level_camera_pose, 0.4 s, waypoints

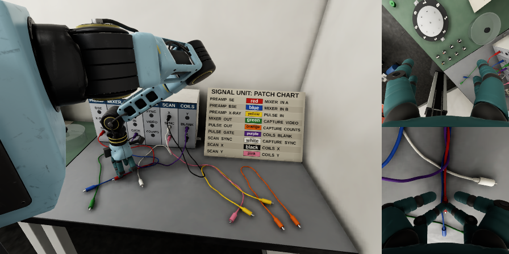R -236 498 550, 0 100 0, 61 0 -79, 26, tips 19 -21 109, 19 21 109, -19 6 129, -19 -6 130. L -662 158 548, 0 100 0, 69 0 73, 112, tips 19 66 131, 19 -66 131, -19 -66 131, -19 66 131. Base. Camera 520, 1 48 88, 100 -3 0
R441624388500600500561500421026t500500500i500500500m500500500r500500500 L335540387500600500569500573112t500500500i500500500m500500500r500500500 B500500500

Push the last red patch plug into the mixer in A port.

R438625380500600500564501423026t500499501m500492497r500509496
